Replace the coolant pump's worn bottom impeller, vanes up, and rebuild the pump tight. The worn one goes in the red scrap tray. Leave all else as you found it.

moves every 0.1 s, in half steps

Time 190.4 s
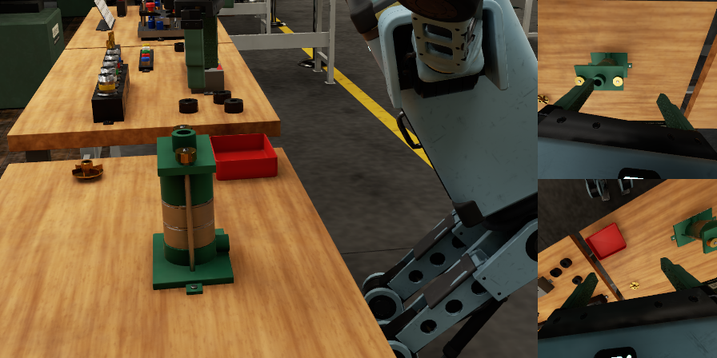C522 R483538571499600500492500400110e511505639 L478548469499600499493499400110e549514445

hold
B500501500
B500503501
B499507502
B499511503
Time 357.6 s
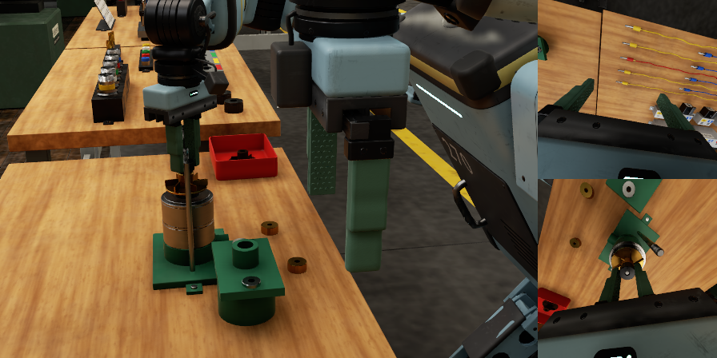C522 R467589490500600500436500423025e497535561 L511548354499600499512499401110e585515344

R500504498500618498500e505482497
R500504498502618498500
R500504498502618498500
R500504498500616498500
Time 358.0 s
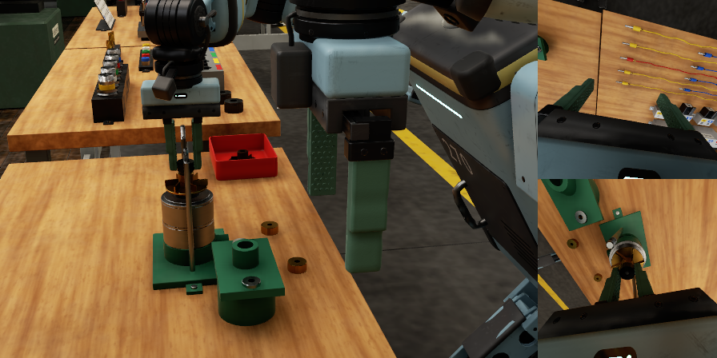C522 R467589490500600500400500502025e498531561 L511548354499600499512499401110e585515344

R500504498500618498500e505480495
R500504498500618498500
R498504498500618498500
R498504498500618498500
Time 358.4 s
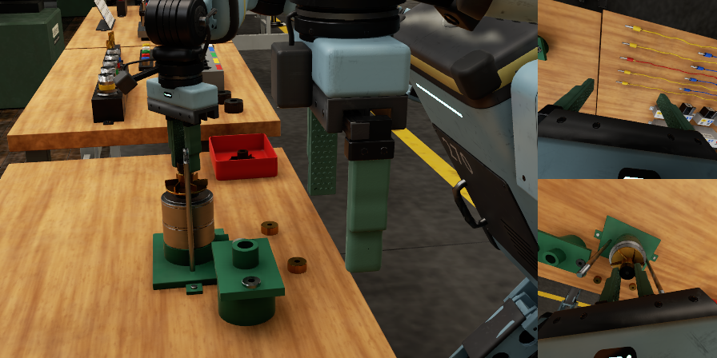C522 R467589490500600500439500579025e499527560 L511548354499600499512499401110e585514344

R498504498500618498500e508476492
R498504500500618500500
R498504500502618500500
R498504500502618498500
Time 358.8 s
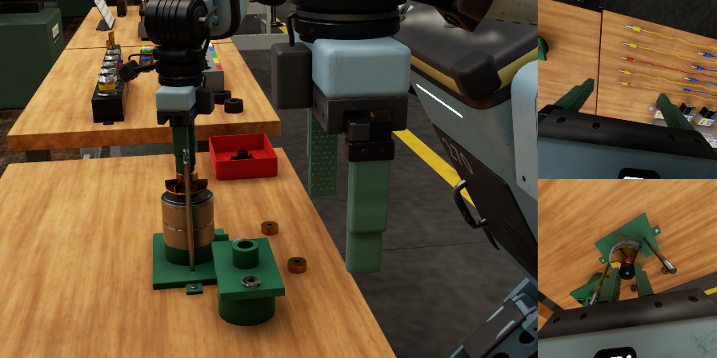C522 R467589490500600500524500597025e501522558 L511548354499600499512499401110e585515344

R498504500500618498500
R498504500500616500500e512472490
R498504500502618500500
R500504500502612498500
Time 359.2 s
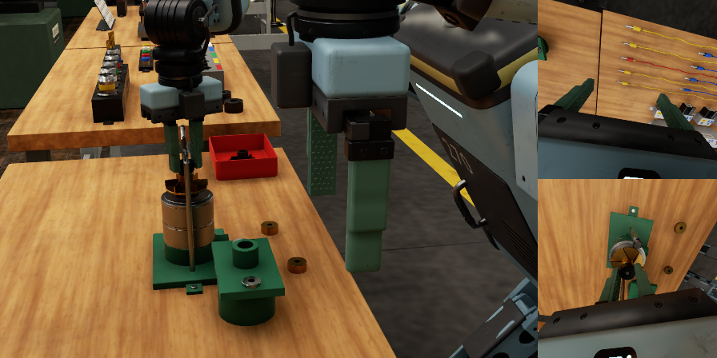C522 R467589490500600500591501542025e503516556 L511548354499600499512499401110e585515344

R500504502500568498500
R500504502500522498500
hold
R500504500502500500500
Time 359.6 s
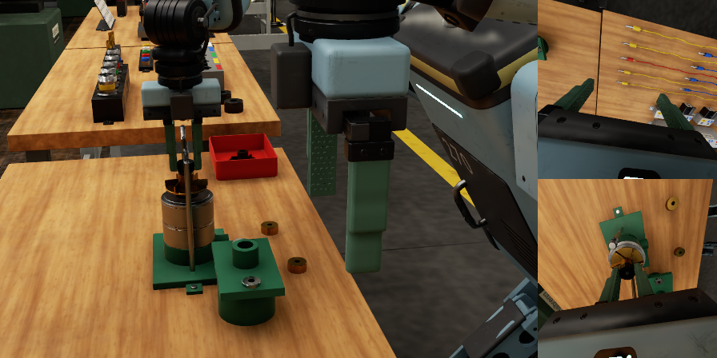C522 R467589490500600499599500513025e504515555 L511548354499600499512499401110e585515344

hold
hold
R500504500500450500510e486530515
R500504500500400500508
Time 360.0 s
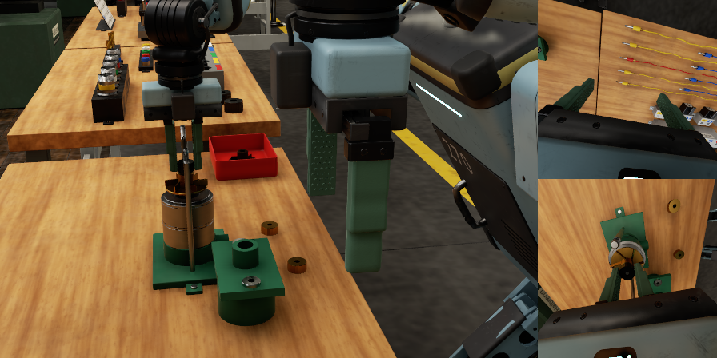C522 R467589490499600500596501526030e503517556 L511548354499600499512499401110e585515344

R500502502500380500500
R500498500500380500500
R500500500498382500500
R500500500498382500500e494520509
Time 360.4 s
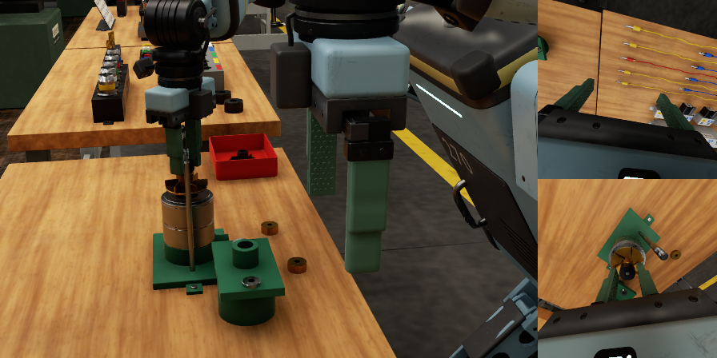C522 R467589490500600500539500592033e500524559 L511548354499600499512499401110e585515344

R498500500500382502500
R500500500500382502500
R500500500498384500500e495516505
R500500500500384500500
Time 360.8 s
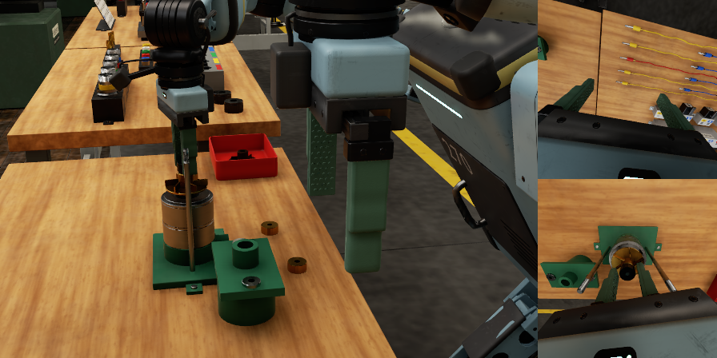C522 R467589490500600500453500588033e498528560 L511548354499600499512499401110e585515344

R500498500500382502500
R500500500498380500500
R500500500498382500500e496514501
R500502500500384500500
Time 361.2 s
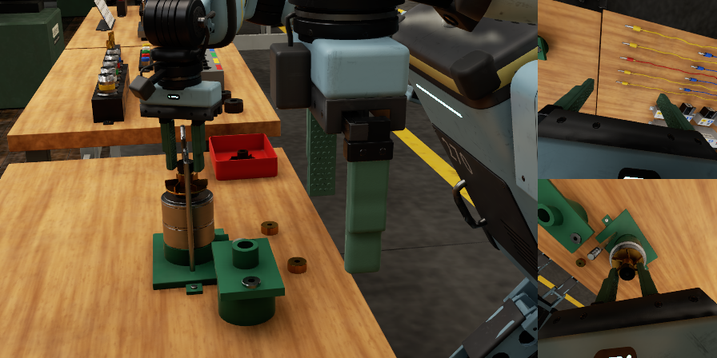C522 R467589490501600500402501518033e497532561 L511548354500600499512499401110e585515344

R500500500500384502500
R500500500498382502500
R500500500498384500500e497514503
R500500500500390500500e500496498
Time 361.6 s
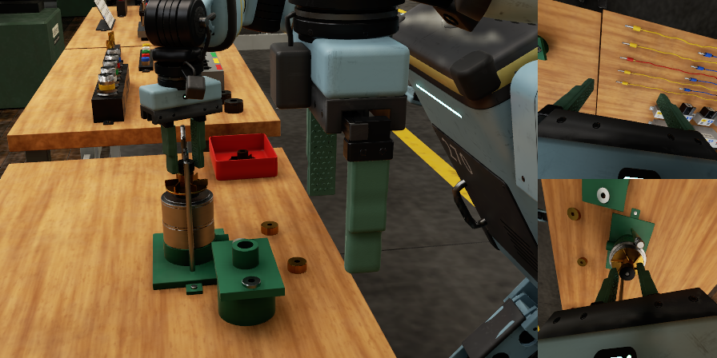C522 R467589490500600500424500436033e496536561 L511548354499600499512499401110e585515344

R500500500500390500500
R500498500500384502500
R500500500500382502500e498512502
R500500500500382500500
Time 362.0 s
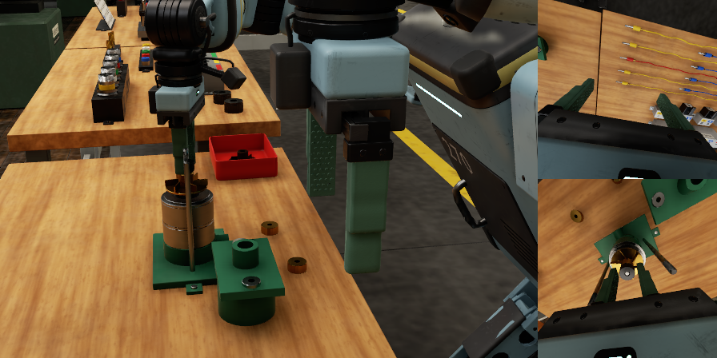C522 R467589490500600500500500400033e496537561 L511548354500600499512499401110e585515344

R500500500500384500500
R500500500500388500487e498508500
R500500500500462500500
R500502500500558500500
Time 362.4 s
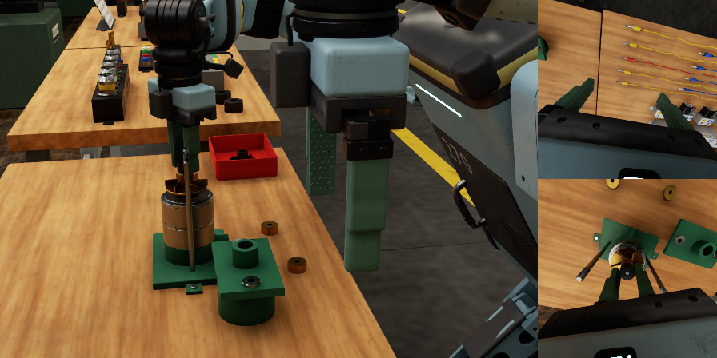C522 R467589490500600500560500420025e496539561 L511548354499600499512499401110e585514344

R500502500500606500500
R500502500500616498500e502488498
R500502500500620498492
R500504500500620500500
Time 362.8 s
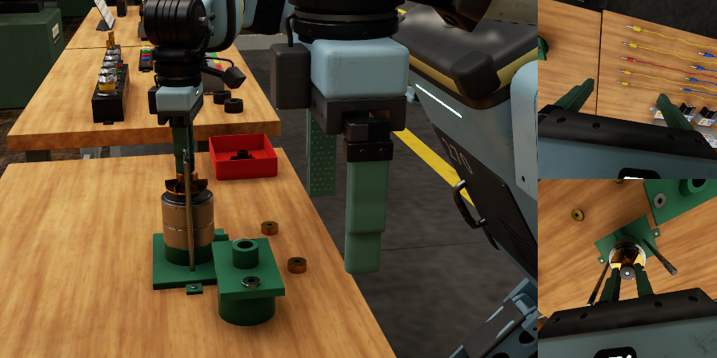C522 R467589490500600500480500402025e496537561 L511548354500600499512499401110e585515344

R500504500500618500500e503484497
R500504500502618498500
R500504500502618498500
R500504498500618498500e505482497
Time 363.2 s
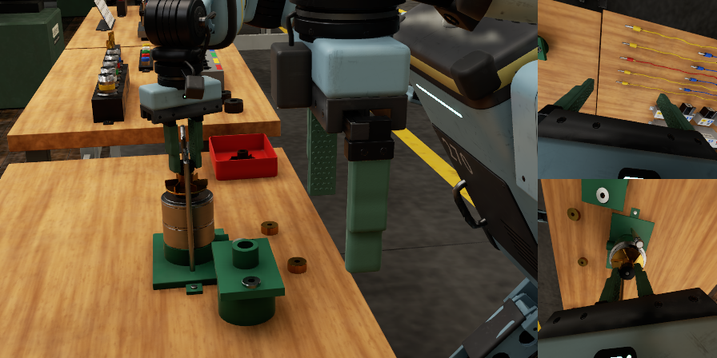C522 R467589490500600500411500455025e497534561 L511548354499600499512499401110e585515344

R500504498500618500500
R500504498502618498500
R500504498502618498500
R500504498500618498500e505482495
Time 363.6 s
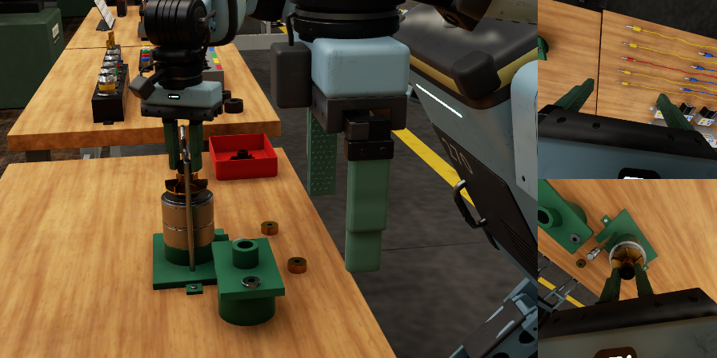C522 R467589490500600500409500541025e498530560 L511548354499600499512499401110e585515344

R500504498500618500500
R500504500500618500500
R500504500500618498500
R500504500500616498500e508476492
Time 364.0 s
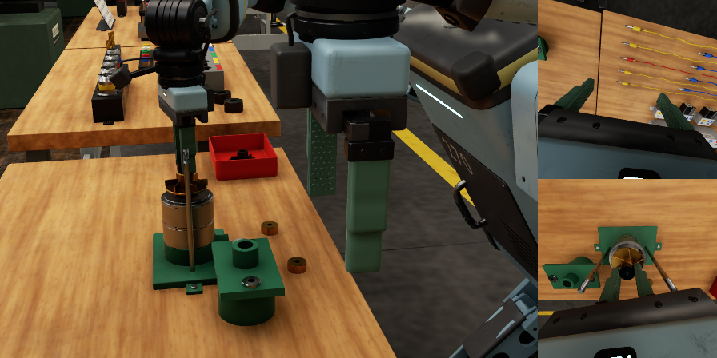C522 R467589490500600500476500597025e499526560 L511548354499600499512499401110e585515344

R500504500500616498500
R500504500502618498500
R500504500502618498500
R500504500500618500500
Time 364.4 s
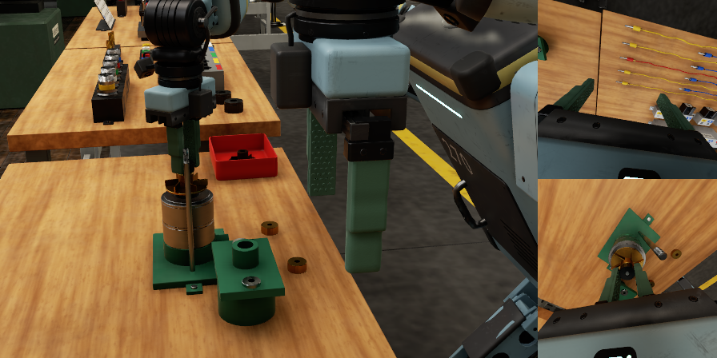C522 R467589490500600500560500580025e501520558 L511548354499600499512499401110e585515344

R500504500502618500500e511472486
R500504500502616498500
R500504500500578498500
R500504500500530498500
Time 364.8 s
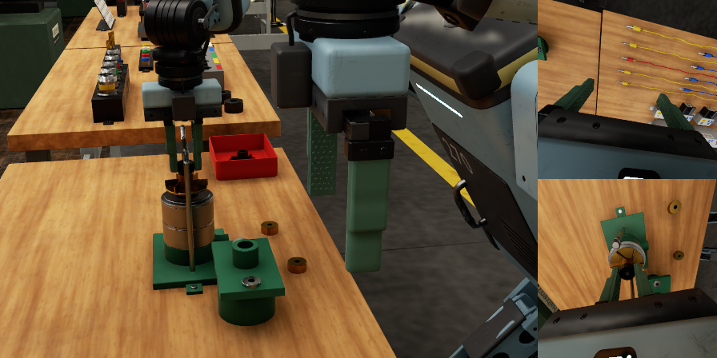C522 R467589490499600500599501515025e503515555 L511548354499600499512499401110e585515344

hold
hold
R500500500500500500500
hold
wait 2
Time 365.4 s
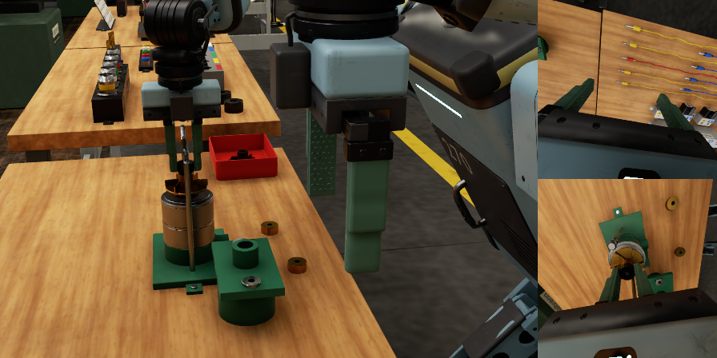C522 R467589490500600500599500512024e504515555 L511548354499600499512499401110e585515344

R500502500500448500510e485532513
R500504500500398500508
R500504500500382500500
R500500500500384500500
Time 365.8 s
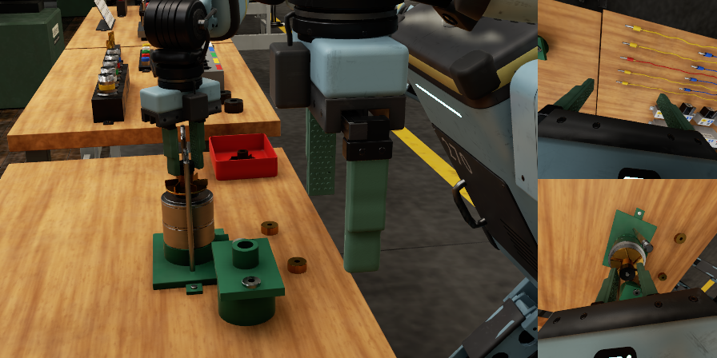C522 R467590490500600500567500574033e501522558 L511548354499600499512499401110e585514344

R500498500498384500500
R500500500498382500500e494520509
R500500500498380502500
R500500500500382502500
